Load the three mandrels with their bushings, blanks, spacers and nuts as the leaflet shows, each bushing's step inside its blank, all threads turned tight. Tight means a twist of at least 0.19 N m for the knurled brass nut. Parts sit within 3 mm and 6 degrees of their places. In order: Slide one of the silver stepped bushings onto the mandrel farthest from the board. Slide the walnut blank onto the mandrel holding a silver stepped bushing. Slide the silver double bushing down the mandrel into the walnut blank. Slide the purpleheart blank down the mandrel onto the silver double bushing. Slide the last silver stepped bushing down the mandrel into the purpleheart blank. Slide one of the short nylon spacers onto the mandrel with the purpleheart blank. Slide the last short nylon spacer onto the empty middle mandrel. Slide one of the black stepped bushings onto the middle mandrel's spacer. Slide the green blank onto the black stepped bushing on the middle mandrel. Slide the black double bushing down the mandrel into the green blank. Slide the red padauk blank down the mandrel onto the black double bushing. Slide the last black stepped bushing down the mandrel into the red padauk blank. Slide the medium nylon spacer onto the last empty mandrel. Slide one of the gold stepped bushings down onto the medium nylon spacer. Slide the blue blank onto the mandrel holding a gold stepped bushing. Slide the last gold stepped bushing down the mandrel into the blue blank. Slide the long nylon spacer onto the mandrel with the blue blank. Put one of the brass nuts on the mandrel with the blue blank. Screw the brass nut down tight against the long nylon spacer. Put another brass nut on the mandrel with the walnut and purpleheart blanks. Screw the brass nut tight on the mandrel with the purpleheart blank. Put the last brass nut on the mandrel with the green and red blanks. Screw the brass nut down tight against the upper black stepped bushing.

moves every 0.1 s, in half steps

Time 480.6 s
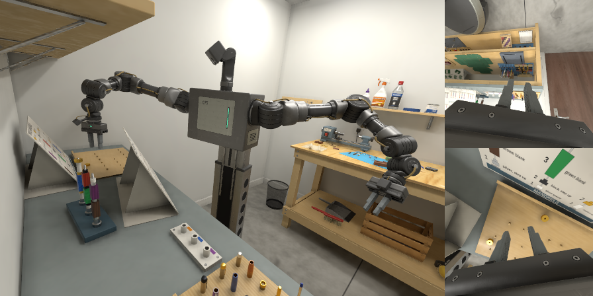C516 R343589499500600500401500514037e354502556 L645595414442574467542493410022e650508484

B500500548
B500500534
B500500515
R496502505 L495498496
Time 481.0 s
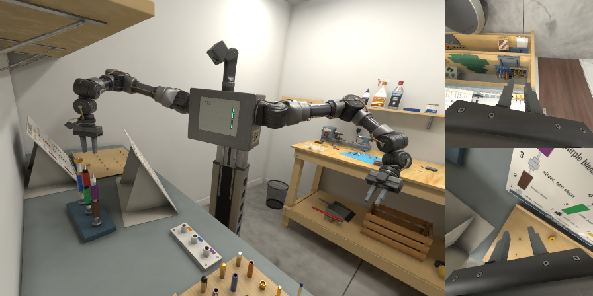C516 R348588481500600500400500504037e352502539 L657595429445574461551493415022e654508499

hold
L498500499
hold
hold
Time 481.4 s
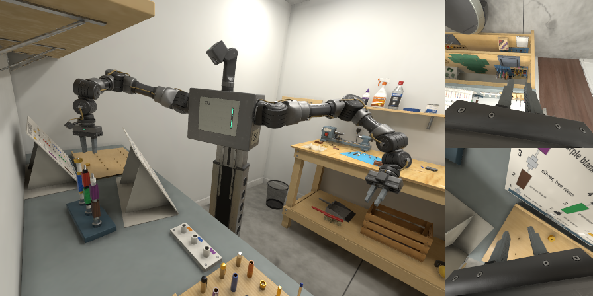C516 R347589482500600500400500504037e352502540 L656595428445574461551493414022e654508498

hold
hold
R507518509498504499500
R516536520495508496500
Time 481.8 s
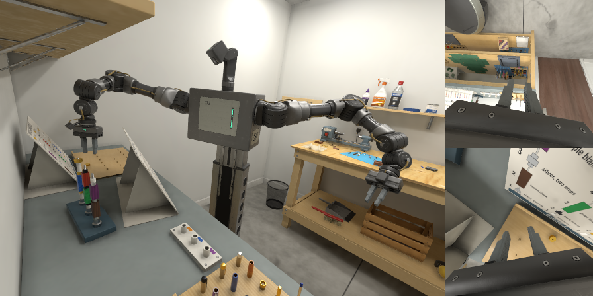C516 R348591483501600499400501505037e352503541 L656595428445574462551493414022e654508498

R530552532488508488500
R539558540480508481500
R548560555476510475500
R555554564478512475500e515578619
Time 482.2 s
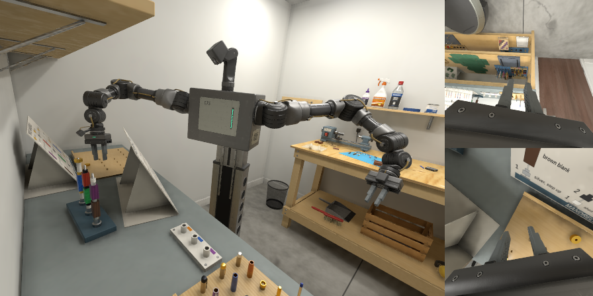C516 R355600490511599489401512510037e352513556 L656595428445574462551493414022e654508498

R559546570491518485500e516564602
R559536572505524498500
R553526566516528509500
R547520559521528513500
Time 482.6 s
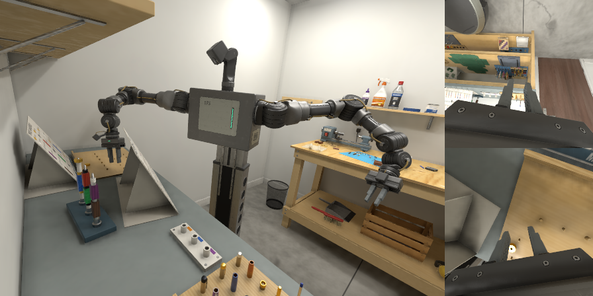C516 R367608505511599488405514527037e355523571 L656595428445574461551493414022e654508498

R547516554522526516500
R547516552522524516500
R549518544517518511500
R547518533510512506500
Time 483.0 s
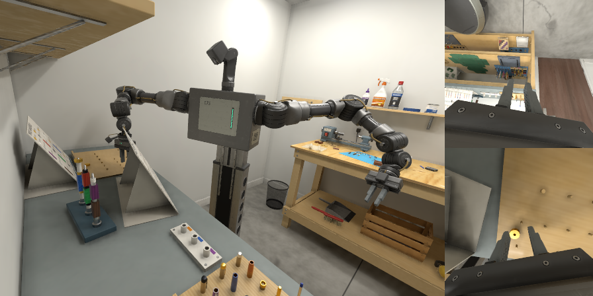C516 R376612515501600499409501542037e354523568 L656595428445574461551493414022e654508498

R532514516
R517508507
hold
hold
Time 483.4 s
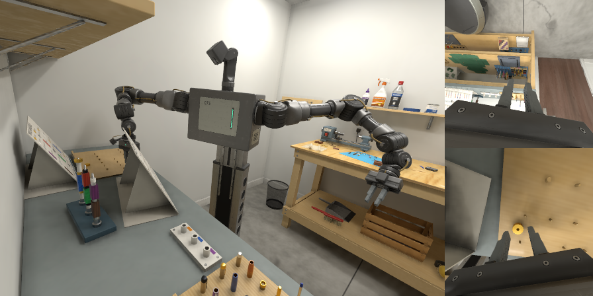C516 R379613516500600500410500543037e353523566 L656595428445574461551493414022e654508498

hold
hold
R501516498
R503532499
R502536501
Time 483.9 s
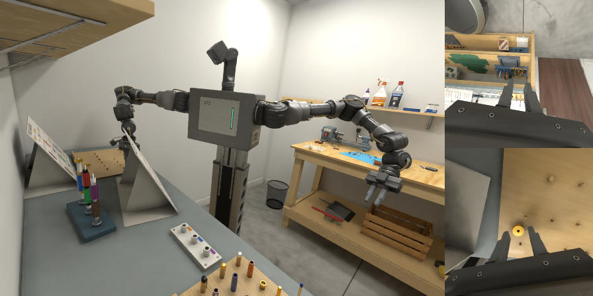C516 R380616516500600500410500543037e353523564 L656595428445574461551493414022e654508498

R500526500
R500514500
hold
hold
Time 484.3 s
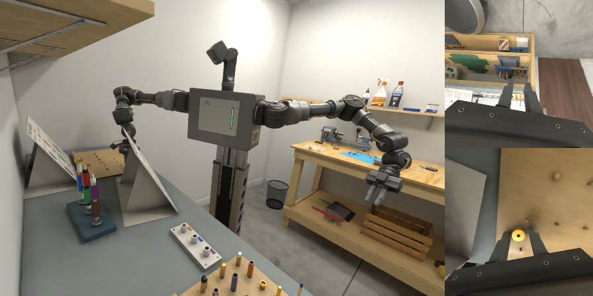C516 R380619516500600500410500543037e353524563 L656595428445574461551493414022e654508498

R500500500500500500479
hold
hold
hold
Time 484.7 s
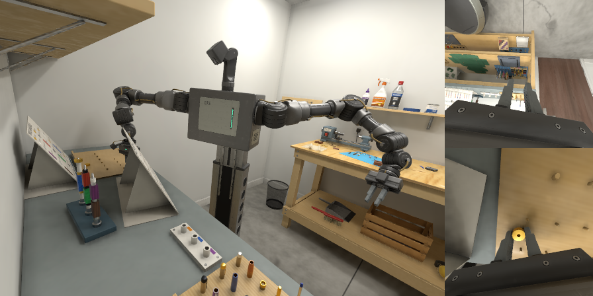C516 R380619516500600500410500543024e353524563 L656595428445574461551493414022e654508498

R498498499
R494486498500500500492
R485472494
R461468479498498499500
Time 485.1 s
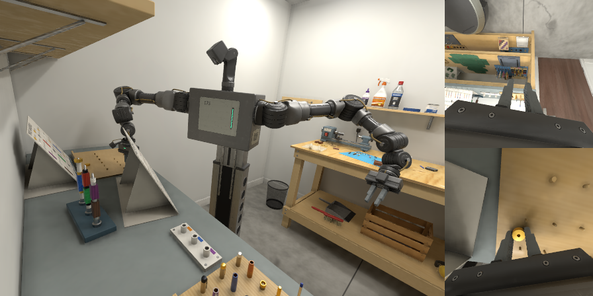C516 R378617515500600500410500543024e353524564 L656595428445574461551493414022e654508498

R436472462
R418476442494496498500
R413476424492496499500
R418474411488494497500
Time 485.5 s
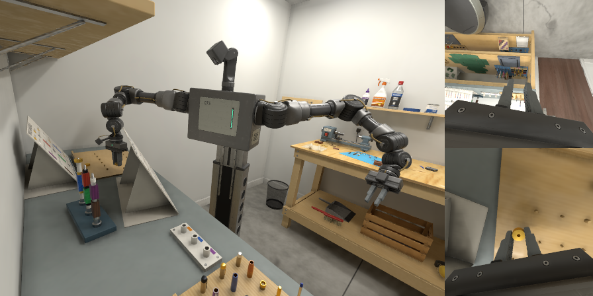C516 R366612507502600498409503541024e353522563 L656595428445574461551493414022e654508498

R426472402488494497500
R440468395486494496500
R452466387484492497500e493476430
R466464386484492497500
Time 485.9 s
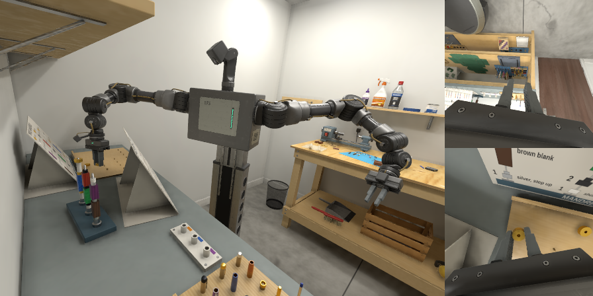C516 R352606485505599489407509536024e351518550 L656595428445574461551493414022e654508498

R475460383484490497500
R489458382486490498500
R498456382487488499500
R508456382489486500500
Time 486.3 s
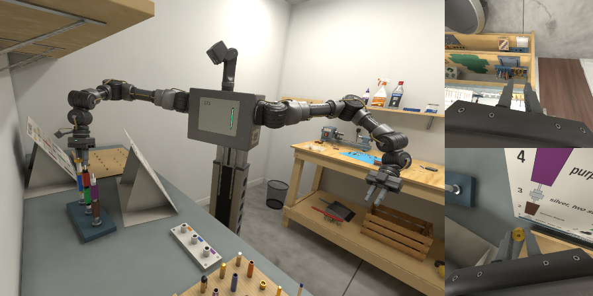C516 R349598462508598480405514528024e351514535 L656595428445574461551493414022e654508498

R516456385493486501500
R525454389496484505500e523468399
R531454389498482506500e532462394
R541454393501480507500
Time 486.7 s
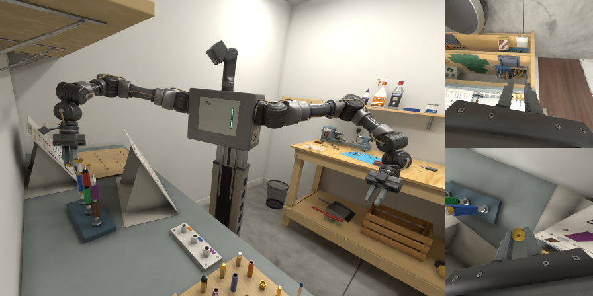C516 R353590440509597477402513517024e355508515 L656595428445574461551493414022e654508498

R545456398504480506500
R553456401508480508500
R558456403510478508500
R565458408511478509500
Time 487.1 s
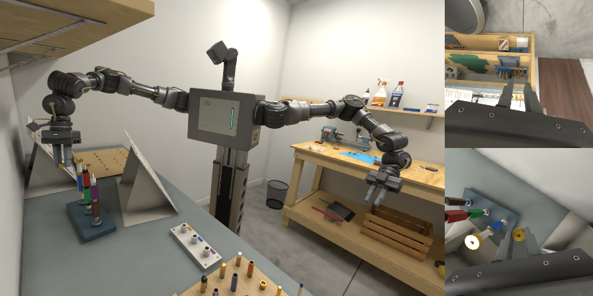C516 R363581420507598483400508504024e367502492 L656595428445574461551493414022e654508498

R570458412513478510500
R578462418513478510500
R585464423513478510500
R590468430512480507500e640488400
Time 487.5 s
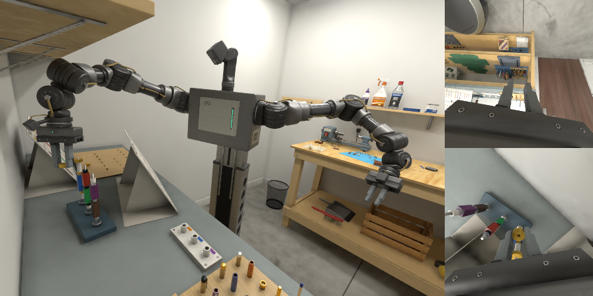C516 R377574404503600493401502489024e389497469 L656595428445574461551493414022e654508498

R596472436510482506500e642494414
R603476446508484506500e627496436
R607482458507486503500e601490460
R593490476504490502500e565488480
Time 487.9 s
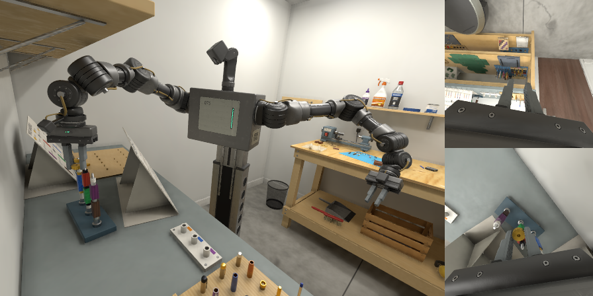C516 R397569393500600499402500478024e414496456 L656595428445574462551493414022e654507498

R574500490502494501500e536492491
R540502497
R517502501
hold
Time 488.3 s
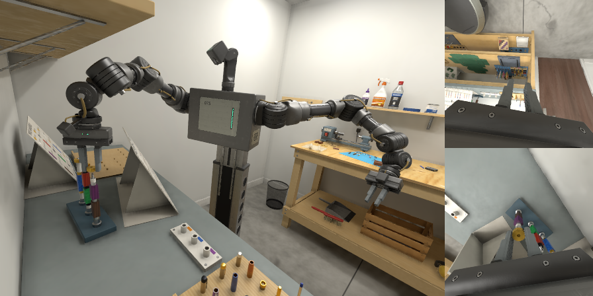C516 R407569391500600500403500475024e418494455 L656595428445574461551493414022e654508498

hold
hold
R502500501
R503504503
R503508503
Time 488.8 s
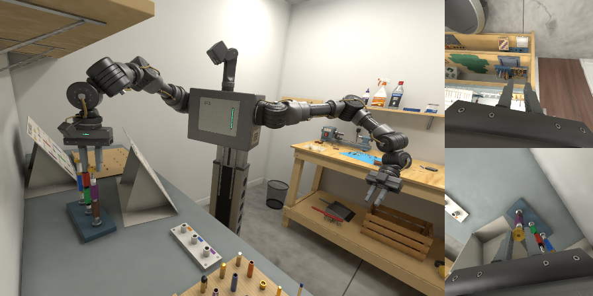C516 R408569391500600500403500475024e418494455 L656595428445574461551493414022e654508498

R501510503
R500510500
R500510500
R500512500
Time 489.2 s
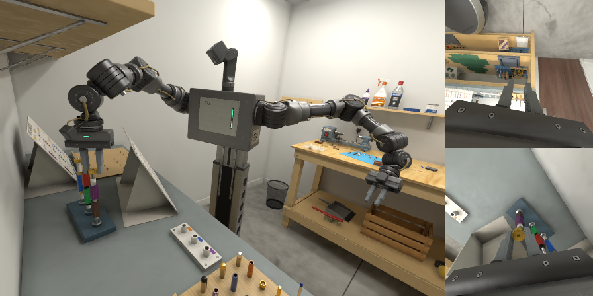C516 R408571392500600500403500475024e417495455 L656595428445574461551493414022e654508498

R500516500
R498500499
R500500500
hold
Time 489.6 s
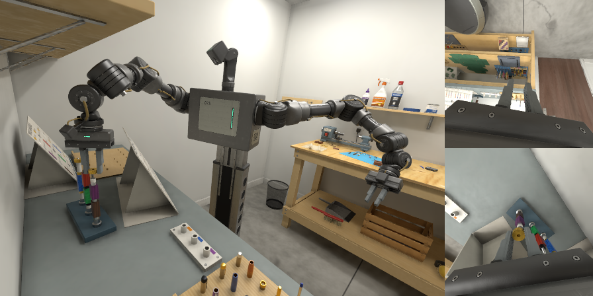C516 R408571392500600500403500475024e417495455 L656595428445574461551493414022e654508498

hold
hold
hold
hold
R500504500
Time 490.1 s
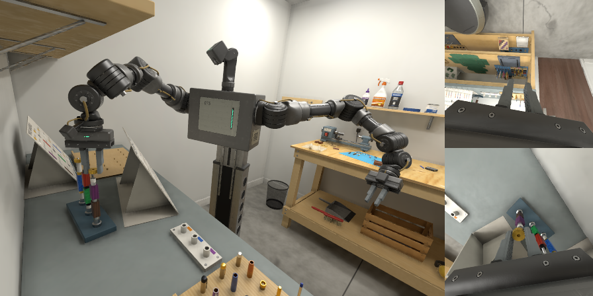C516 R408571392500600500403500475024e417495455 L656595428445574461551493414022e654508498

R500510500
R500514500
R500518500
R498500499
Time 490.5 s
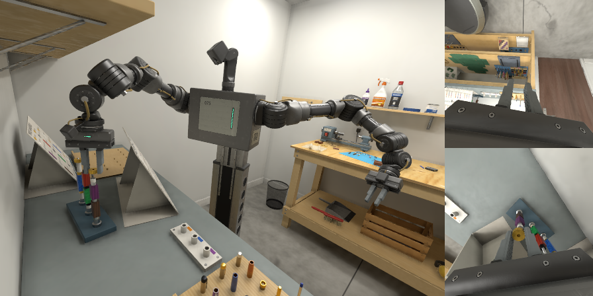C516 R408571392499600499403499475024e417495455 L656595428445574461551493414022e654508498

hold
hold
hold
hold
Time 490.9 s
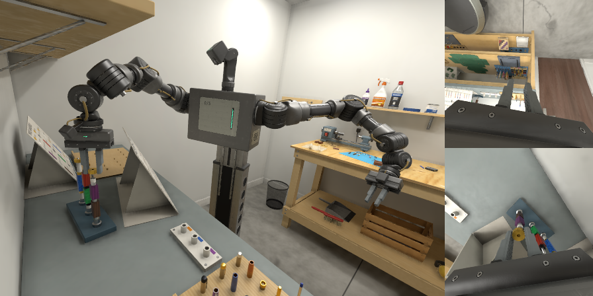C516 R408571391500600500403500475024e417495455 L656595428445574461551493414022e654508498

hold
R500500500
R500498500
R499496502
hold
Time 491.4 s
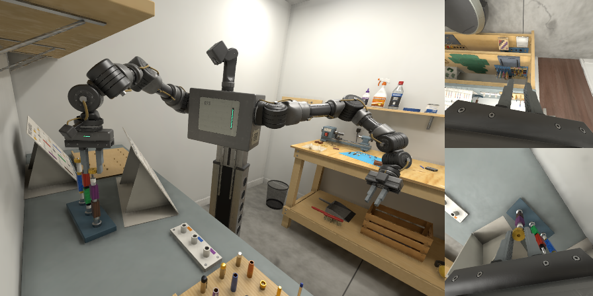C516 R408570392500600500403500475024e417495455 L656595428445574461551493414022e654508498

R497500503
R497506501
R499510502
R500512500
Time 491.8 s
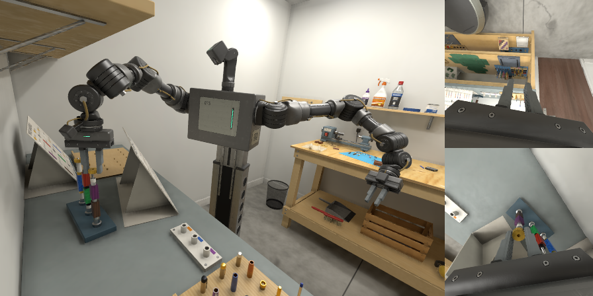C516 R408571392500600500403500475024e417495455 L656595428445574461551493414022e654508498

R500516500
R498500499500500500500
R500500500
hold
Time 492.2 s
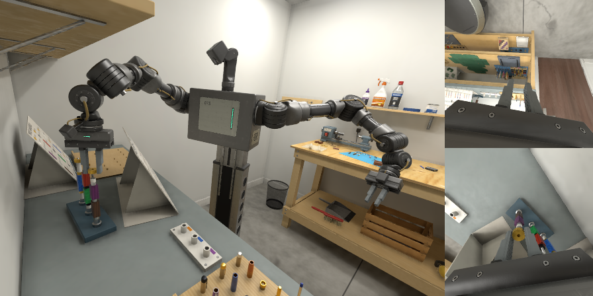C516 R408571392499600499403499475024e416494456 L656595428445574461551493414022e654508498

hold
hold
hold
R500500500501500498500
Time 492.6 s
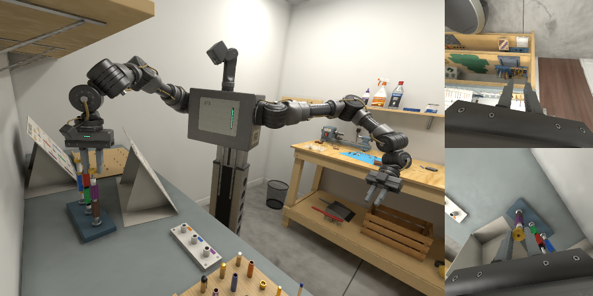C516 R408571392499600499403499475024e416494456 L656595428445574461551493414022e654508498

R500504500
R500508500
R499512502500498500500
R499516502
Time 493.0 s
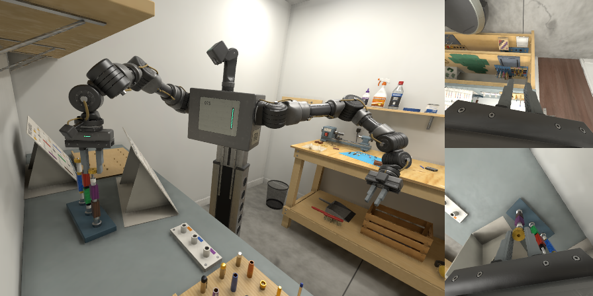C516 R408571392500600499403500475024e416494455 L656595428445574461551493414022e654508498

R498500499500500500500
R500500500503500499500
hold
hold
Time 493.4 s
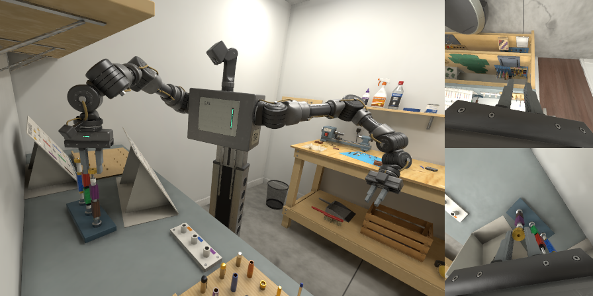C516 R408571392500600500403500475024e417494455 L656595428445574462551493414022e654508498

hold
hold
R497500501
R497496501
R497490501
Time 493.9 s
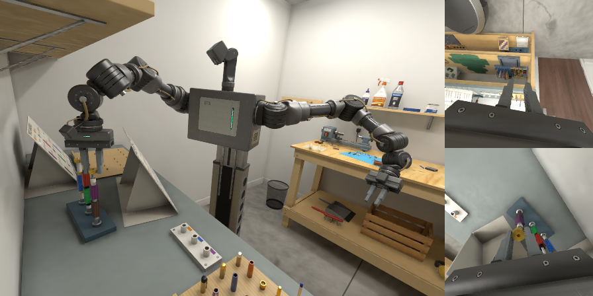C516 R408571392500600500403500475024e417494455 L656595428445574461551493414022e654508498

R500488500
R501492498
R502498496
R499506497
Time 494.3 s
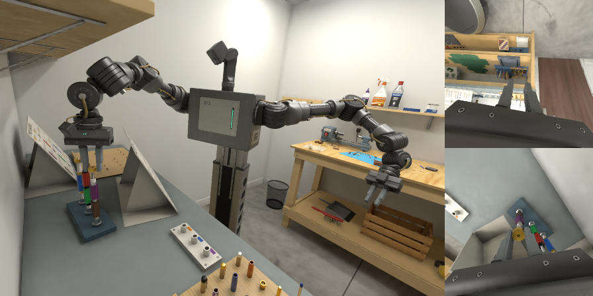C516 R408569392500600500403500475024e418494455 L656595428445574461551493414022e654508498

R498510499
R500512500
R500510500
R500510500
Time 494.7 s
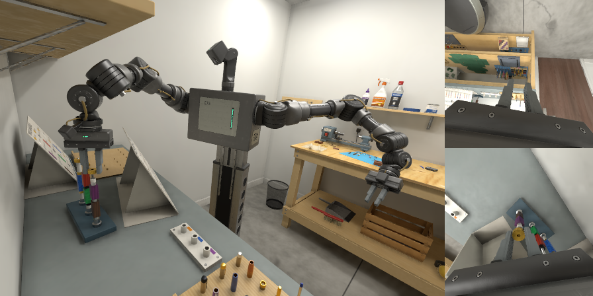C516 R408571391500600500403500475024e417495455 L656595428445574461551493414022e654508498

R500514500
R500520500
R500500500
hold
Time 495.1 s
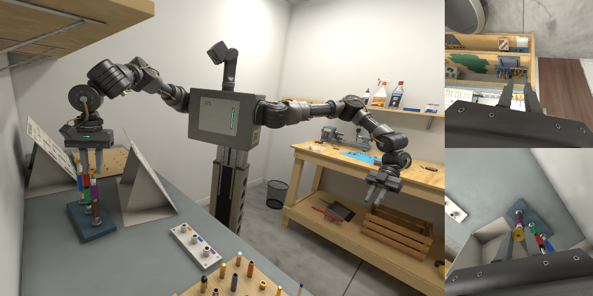C516 R408571391500600499403500475024e417495455 L656595428445574461551493414022e654508498

hold
hold
hold
hold
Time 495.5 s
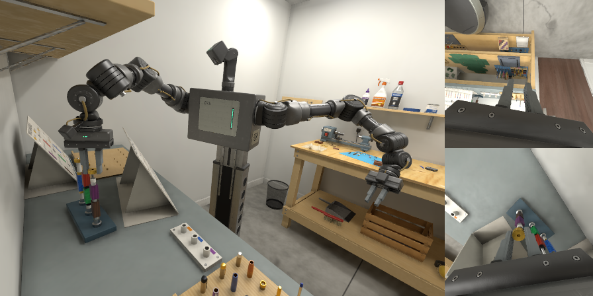C516 R408571391500600500403500475024e418495455 L656595428445574461551493414022e654508498

R500502500
R500506500
R500510500
R500514500
R500518500
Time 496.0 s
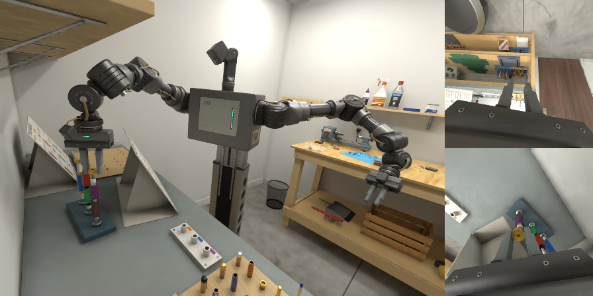C516 R408571391500600499403500475024e417495455 L656595428445574461551493414022e654508498

R498500499
hold
hold
hold
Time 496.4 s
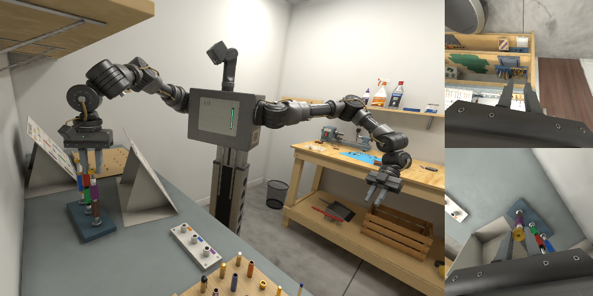C516 R408571391500600500403500475024e418495455 L656595428445574461551493414022e654508498

hold
hold
R499502502
R498504506
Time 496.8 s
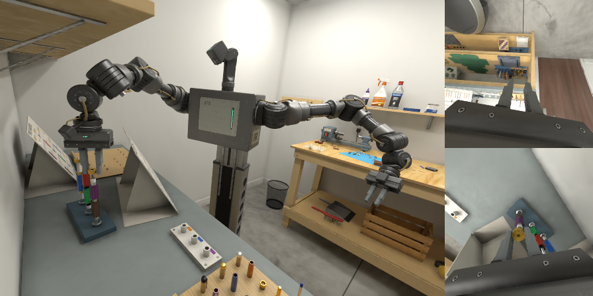C516 R408571391500600500403500475024e418495455 L656595428445574461551493414022e654508498

R496506509
R496510509
R496516505
R497520503
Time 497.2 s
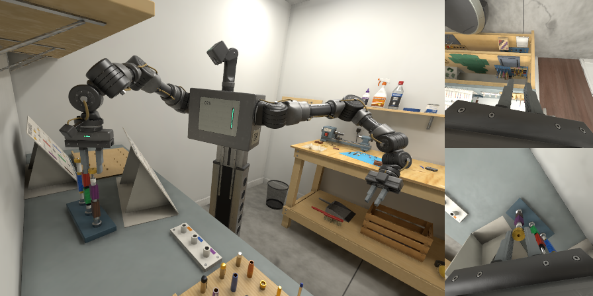C516 R408571392500600499403500475024e415494456 L656595428445574461551493414022e654508498

R497500501
hold
hold
hold
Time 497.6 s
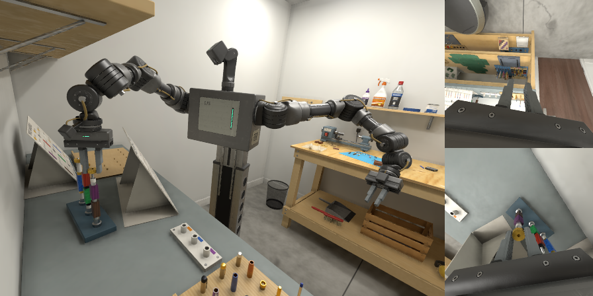C516 R407571392500600500403500475024e416494456 L656595428445574462551493414022e654508498

hold
hold
R499504502
R499508502
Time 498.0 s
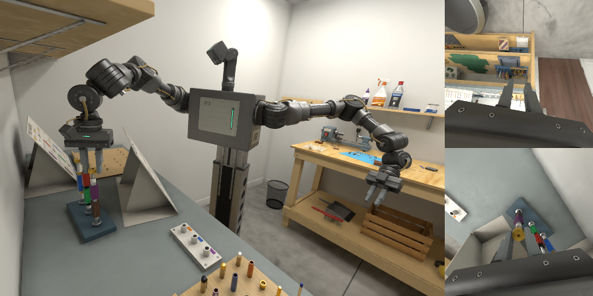C516 R407571392500600500403500475024e416494456 L656595428445574461551493414022e654508498

R499512502
R499518502
R498500499500500500500
R500500500
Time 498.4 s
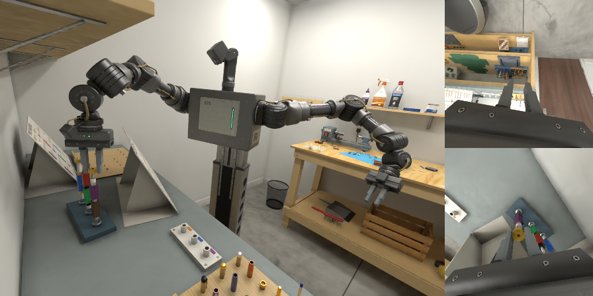C516 R407571392500600499403499475024e415494456 L656595428445574461551493414022e654508498

hold
hold
hold
hold
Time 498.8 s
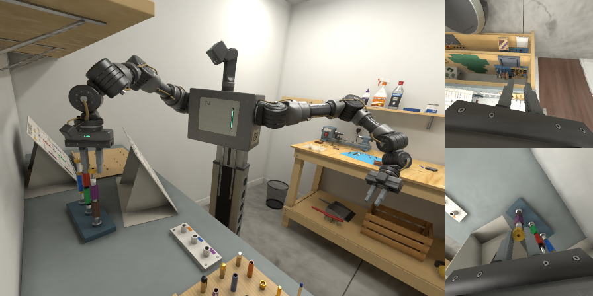C516 R408571392500600499403500475024e415494456 L656595428445574461551493414022e654508498

R499498502503500499500
hold
R501496498
R500496496
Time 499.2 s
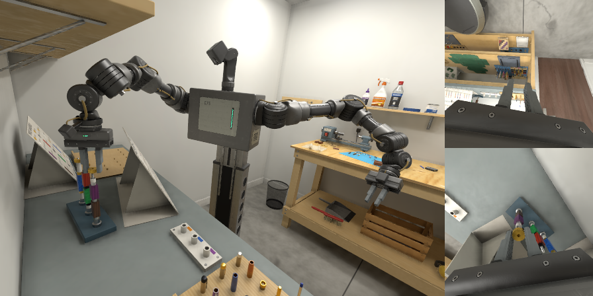C516 R408570392500600500403500475024e416494456 L656595428445574461551493414022e654508498

hold
hold
hold
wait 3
R499500497
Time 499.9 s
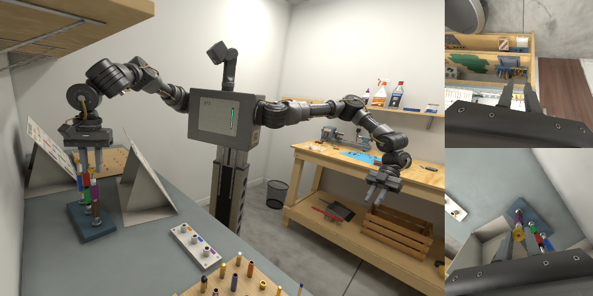C516 R407570392500600500403500475024e417494455 L656595428445574461551493414022e654508498

R499502497
R499508497
R500510500
R499512502
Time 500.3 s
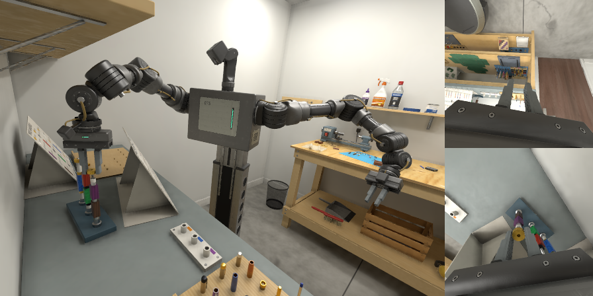C516 R407571391500600500403500475024e418495455 L656595428445574461551493414022e654508498

R499510502
R500512500
R500512500
R500512500
